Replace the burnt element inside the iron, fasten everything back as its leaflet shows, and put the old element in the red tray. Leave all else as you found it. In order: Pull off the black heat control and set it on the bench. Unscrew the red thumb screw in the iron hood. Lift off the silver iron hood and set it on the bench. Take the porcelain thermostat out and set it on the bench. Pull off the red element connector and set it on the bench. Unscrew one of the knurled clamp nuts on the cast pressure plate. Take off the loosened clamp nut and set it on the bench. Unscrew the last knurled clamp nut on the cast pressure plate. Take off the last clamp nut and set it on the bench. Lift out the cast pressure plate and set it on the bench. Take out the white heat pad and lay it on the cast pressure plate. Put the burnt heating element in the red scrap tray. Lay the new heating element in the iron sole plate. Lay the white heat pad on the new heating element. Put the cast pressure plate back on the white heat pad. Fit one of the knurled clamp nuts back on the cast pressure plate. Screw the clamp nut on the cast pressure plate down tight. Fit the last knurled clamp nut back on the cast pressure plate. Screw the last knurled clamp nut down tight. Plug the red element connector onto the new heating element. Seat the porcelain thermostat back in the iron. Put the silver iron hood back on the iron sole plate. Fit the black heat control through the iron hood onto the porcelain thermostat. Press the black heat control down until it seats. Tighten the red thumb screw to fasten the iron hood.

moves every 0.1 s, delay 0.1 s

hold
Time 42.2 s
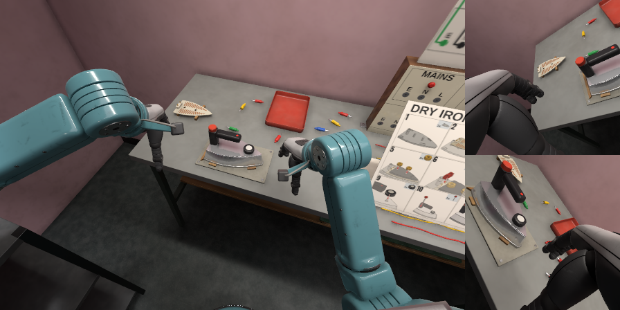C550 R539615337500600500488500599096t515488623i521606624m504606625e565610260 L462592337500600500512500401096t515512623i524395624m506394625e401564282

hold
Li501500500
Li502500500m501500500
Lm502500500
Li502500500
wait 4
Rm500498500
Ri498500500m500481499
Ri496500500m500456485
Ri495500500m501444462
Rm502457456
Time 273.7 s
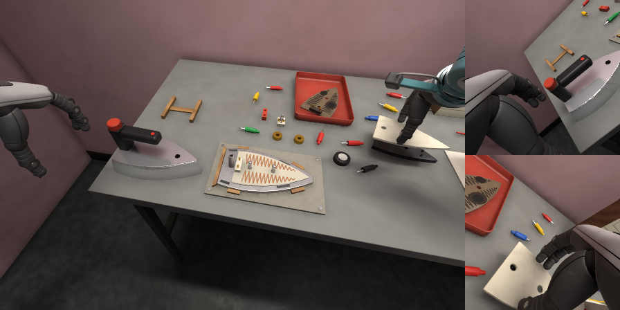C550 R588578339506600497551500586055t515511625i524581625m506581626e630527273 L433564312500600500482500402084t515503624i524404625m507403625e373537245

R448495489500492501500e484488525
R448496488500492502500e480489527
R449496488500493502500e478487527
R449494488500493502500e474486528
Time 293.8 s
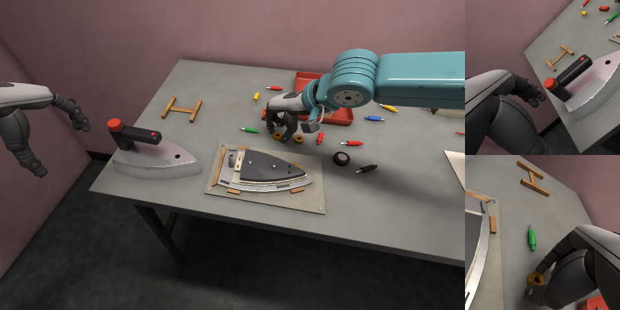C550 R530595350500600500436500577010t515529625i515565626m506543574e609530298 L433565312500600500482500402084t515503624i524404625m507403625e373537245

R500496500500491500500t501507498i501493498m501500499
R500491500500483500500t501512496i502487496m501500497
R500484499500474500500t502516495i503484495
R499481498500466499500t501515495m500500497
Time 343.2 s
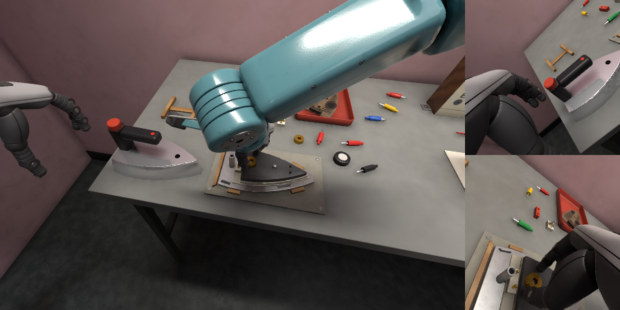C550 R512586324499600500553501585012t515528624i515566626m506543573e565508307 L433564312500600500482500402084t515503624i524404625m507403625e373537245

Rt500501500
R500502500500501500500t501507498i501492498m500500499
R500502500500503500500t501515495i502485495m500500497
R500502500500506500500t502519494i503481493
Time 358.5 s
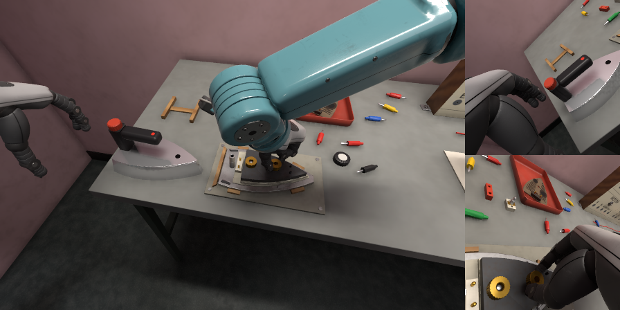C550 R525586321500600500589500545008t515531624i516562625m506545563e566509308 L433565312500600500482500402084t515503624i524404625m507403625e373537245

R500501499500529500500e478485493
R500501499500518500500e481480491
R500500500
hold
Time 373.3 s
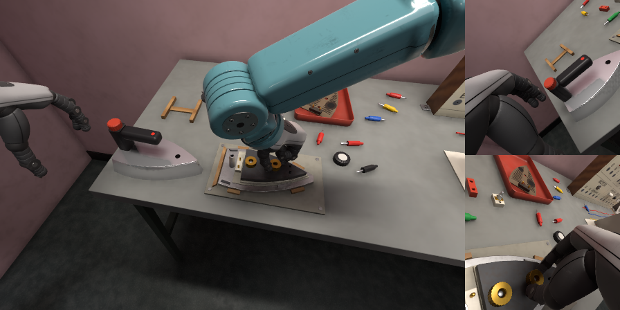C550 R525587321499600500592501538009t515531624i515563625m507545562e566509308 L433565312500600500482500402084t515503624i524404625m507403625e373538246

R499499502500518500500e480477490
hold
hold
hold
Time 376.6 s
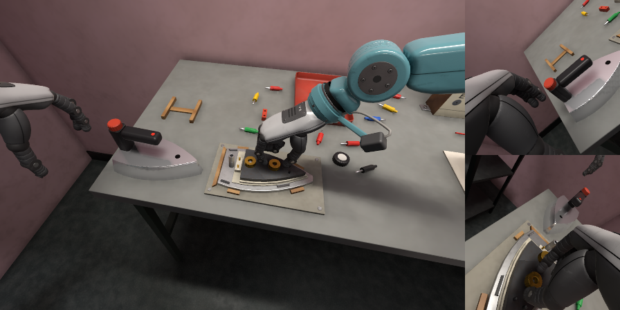C550 R524586322501600500400501497015t515526624i515568626m507544574e611522296 L433565312500600500482500402084t515503624i524404625m507403625e373538246

R501501501500447500500
R499499500500444500500
R499500499500443500500
R499500500500443500500e453504523
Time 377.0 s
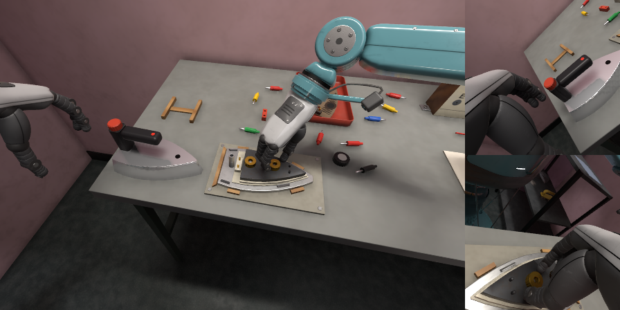C550 R525586321500600500432500427015t515526624i515568626m507544574e598531305 L433565312500600500482500402084t515503624i524404625m507403625e373538246

R499500500501443499500
R499500500501446499500e454494515
R500501501501464499500
hold
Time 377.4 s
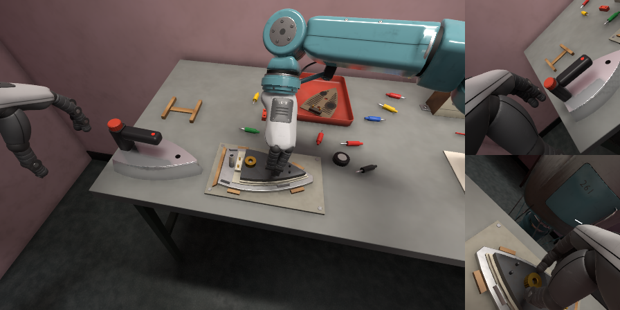C550 R524586321499600499496499400015t515526624i515568626m507544574e581531311 L433565312500600500482500402084t515503624i524404625m507403625e373538245

R501500501501497499500
R500500500
hold
Rt500505500i500494500
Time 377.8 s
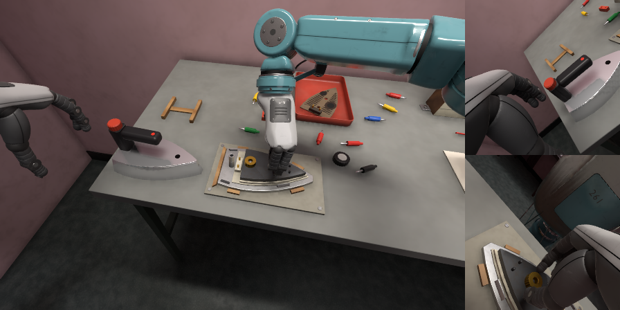C550 R524586321500600500499500400015t515526624i515568626m507544574e580530311 L433565312500600500482500402084t515503624i524404625m507403625e373538245

R500502500
R500503500t500505500i500494500
R500503500500501499500t500501499i500498499
Rt500507498i501493498m500500499
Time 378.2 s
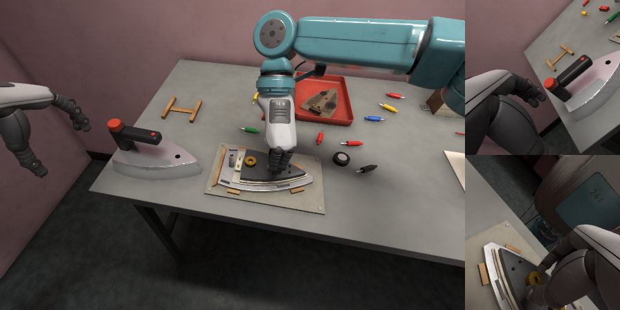C550 R524587322501600500498500400011t515528625i515564626m507544574e580531311 L433565312500600500482500402084t515503624i524404625m507403625e373538245

R500501500500502500500t501513496i502487496m500500497
R500501500500513500500t501517495i503484495
R500501500500534500500m500500497e527497492
R500500500500550500500m500500497
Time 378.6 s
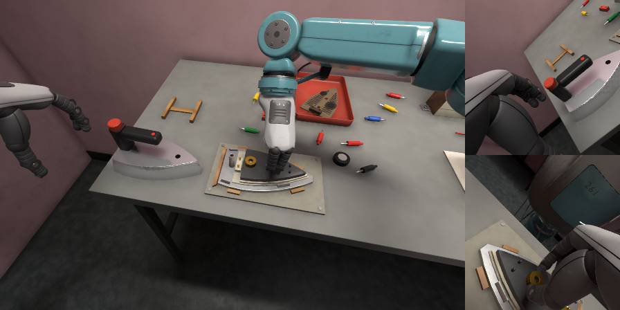C550 R524587321501600500475501403008t514530624i516562625m507544571e585530310 L433565312500600500482500402084t515503624i524404625m507403625e373538245

R501500501500555500500m500500497e547497481
R501500501500556500500t504515496m500500497
R501500501500557500500e543490475
R501500501501555501500t505515496m500500497
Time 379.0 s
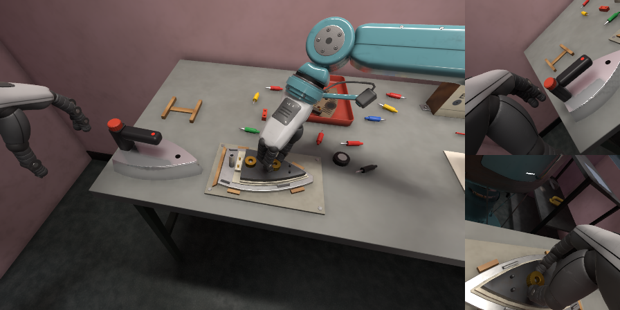C550 R524587322502600499412501452008t513530624i516562625m507544568e603528302 L433565312500600500482500402084t515503624i524404625m507403625e373538245

R501500500501549501500e526481478
R501500500500545501500e517473481
R501500500500541500500t505514496m500500497
R501500499500536500500
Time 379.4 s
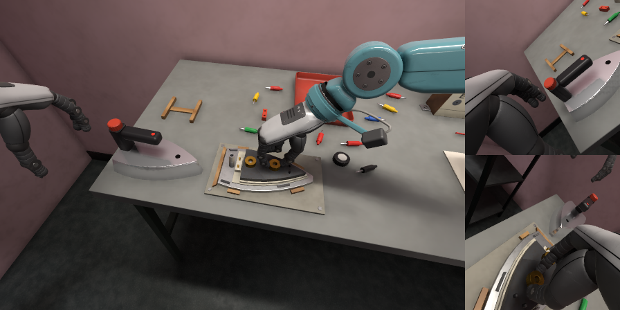C550 R524587322501600499401501517008t514531624i516562625m507544565e611518294 L433565312500600500482500402084t515503624i524404625m507403625e373538245

R501501499500533500500e504492495
R501501499500534500500e505509499 Le500503501
R501500499500538500500e504520503
R500500499501542499500
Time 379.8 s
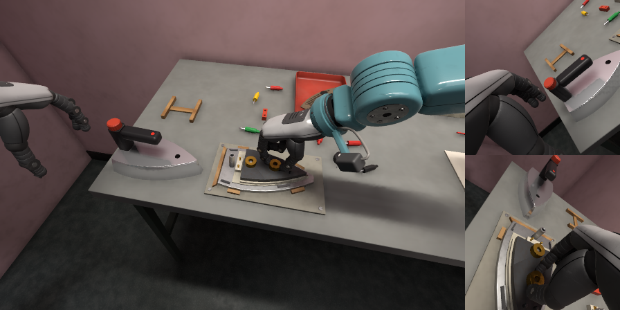C550 R524587321500600498422501563008t514531624i516563625m507544563e613519293 L433565312500600500482500402084t515503624i524404625m507403625e373538245

R500500500501547499500
R500500500501552500500
R500500500501556500500e455495528
R499500500501557499500
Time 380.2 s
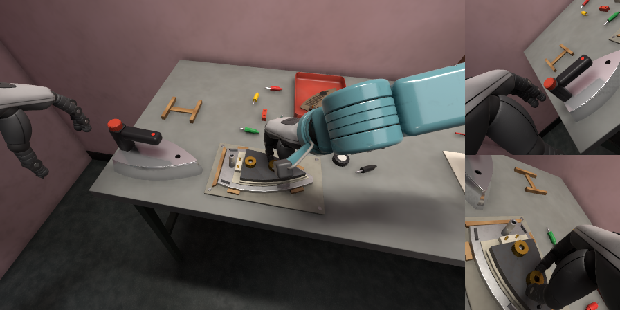C550 R524588322499600498484501599008t515531624i516563625m507544563e600520302 L433565312500600500482500402084t515503624i524404625m507403625e373538246

R499500500501557499500e442497525
R499500500500557499500e443493518
R499500500500557499500t505514496m500501499e445482510
R499500500500556498500e448475503
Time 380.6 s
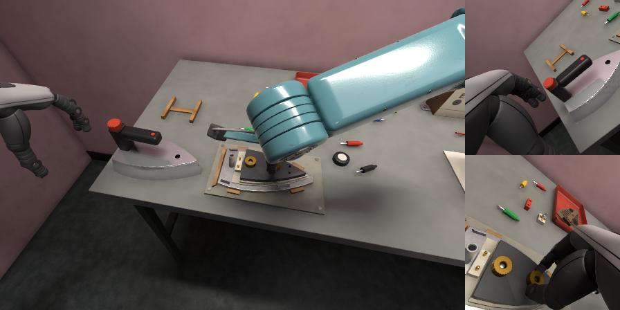C550 R524587322498600499562502578008t515531624i516563625m507544563e578516309 L433565312500600500482500402084t515503624i524404625m507403625e373538246

R499499500500549498500e460478499
R499499500500538499500e471484497
R499499500501531500500e480492498
R499500500500528499500e476481493 Le500501500
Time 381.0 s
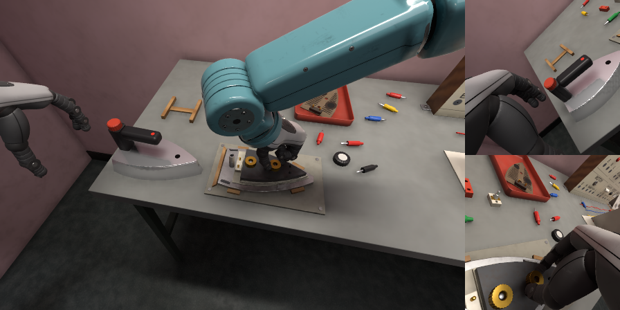C550 R524587321499600501596501530008t516530624i516563625m507545562e565509308 L433565312500600500482500402084t515503624i524404625m507403625e373538246

R499500501500520499500e476475489
R499499501
hold
hold
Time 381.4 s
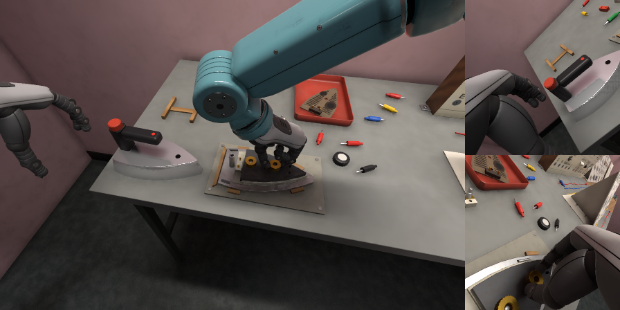C550 R524587321500600501599500512008t516530624i516563625m507545562e559503305 L433565312500600500482500402084t515503624i524404625m507403625e373538246

hold
Rt502509498i500491498
Rt500501500i500498500
R500498501500498500500t500499500i500501500
R500496500500492500500t500498500i501501500
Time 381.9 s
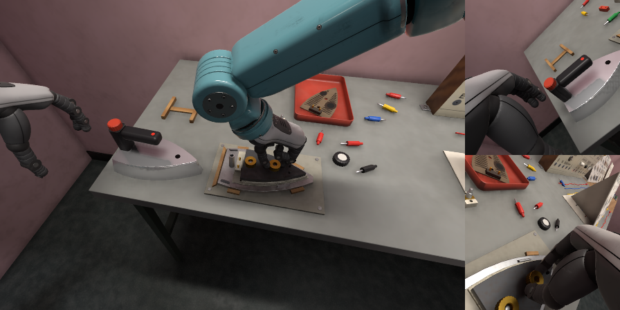C550 R524587322500600501599500513010t516530624i515564626m507545562e559503305 L433565312500600500482500402084t515503624i524404625m507403625e373538246

R500497500500474500500t500498500i500501500
R500499500500455500500t500498500i500502500e522497499
R500500500500446500500t500497500i500503500
R500500500500444500500t500498500m500500501
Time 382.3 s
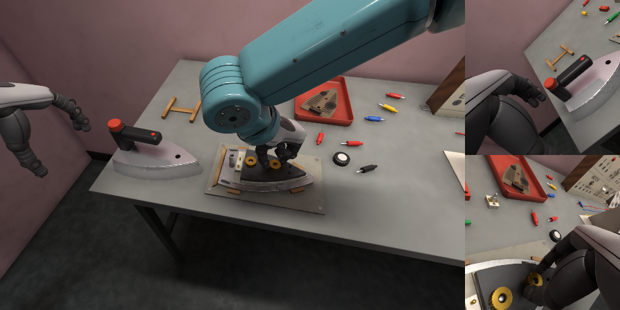C550 R524586322499600500583500555013t516527624i516566626m507545562e567502305 L433565312500600500482500402084t515503624i524404625m507403625e373539246

R500500500500444500500m500499505
R500500500500444500500i500501499m500499506e548497489
R500500500499444500500t499500500m499500506
R500500499499444501500i499500500m499500506
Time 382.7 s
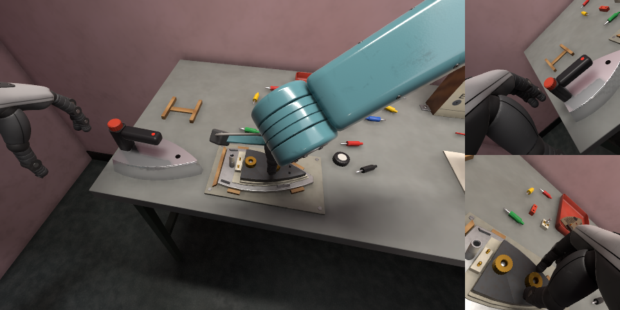C550 R524586322500600500516500599015t516526624i516568625m507544567e586500300 L433565312500600500482500402084t515503624i524404625m507403625e373538246

R501500500500444501500m500500505e560517480
R501500500500446501500m500500502
R501500501500455500500m500500502
R500500501500464500500m500500502
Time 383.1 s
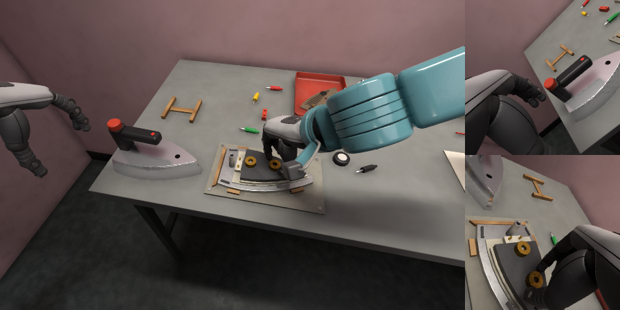C550 R524586321500600499441501580016t515526624i515569626m506544572e605505293 L433565312500600500482500402084t515503624i524404625m507403625e373538246

R500500501499469501500
R501500502499471501500
R500499503501473500500e502502500
R499499502501474500500e510524505
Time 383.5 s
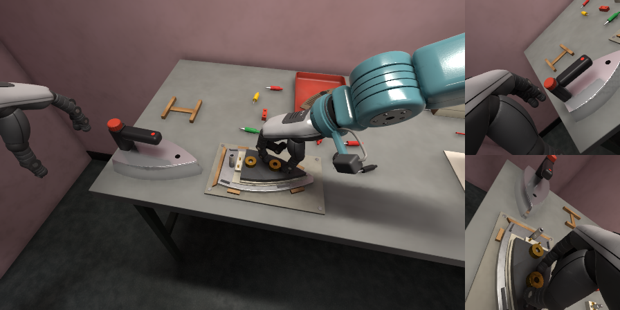C550 R524586321501600499411501546016t515526624i515568626m506544574e606503291 L433565312500600500482500402084t515503624i524404625m507403625e373538246

R500501500500474500500e517537506
R501501500500474500500e513540507 Le500500500
R500500500500466500500e506546511
R500500500500456500500e495545516
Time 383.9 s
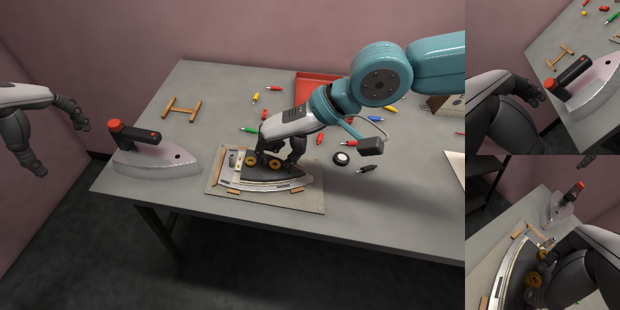C550 R524586322501600500400501510015t515526624i515568626m506544574e611520295 L433565312500600500482500402084t515503624i524404625m507403625e373539246

R501501500499449500500
R500500500500445500500
R499500499500443500500e460510525
R499500500500443500500
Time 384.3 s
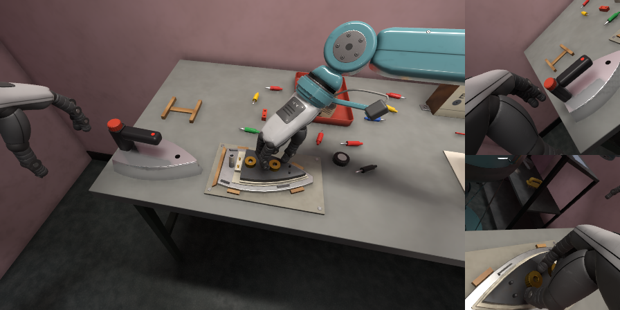C550 R525586322501600500421500439015t515526624i515568626m506544574e599531304 L433565312500600500482500402084t515503624i524404625m507403625e373539246

R499500500501443500500e452500521
R499500500501444499500e452493516
R500500500501458499500
R500500501501479498500
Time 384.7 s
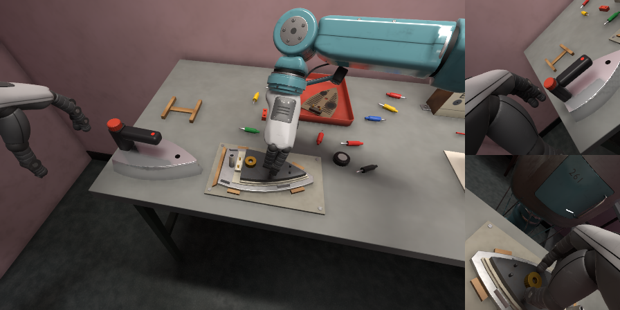C550 R524586321499600500488500401015t515526624i515568626m506544574e581530311 L433565312500600500482500402084t515503624i524404625m507403625e373538246

hold
hold
hold
R500502500500501500500t500503500i500495500
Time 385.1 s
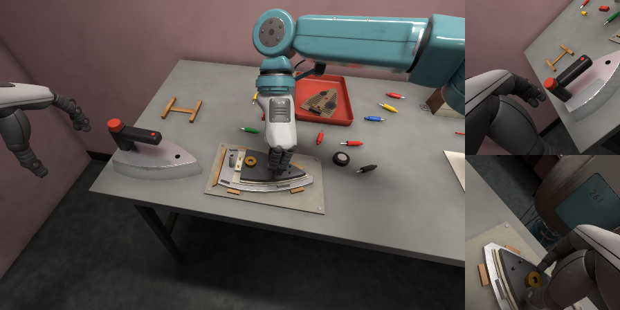C550 R524586322501600500499500400015t515526624i515568626m506544574e580530311 L433565312500600500482500402084t515503624i524404625m507403625e373538246

R500504500t500505500i500493500
Ri500493500
Rt500504500i501493499
R500500500500502500500t500502499
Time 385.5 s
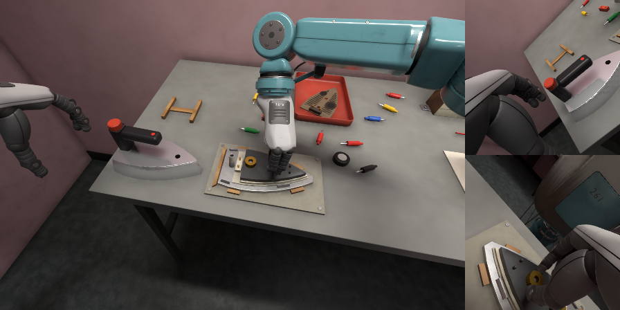C550 R524587321501600500498500400010t515529625i515564626m506544574e580531311 L433565312500600500482500402084t515503624i524404625m507403625e373538246

R500500500500507500500t501508498i502489497m500500498
R500500501501525500500t501514496i502484495m500500497e519497495
R500500501501544500500t502516495i503483494m500500497
R501500501500554501500m500500497e546497483
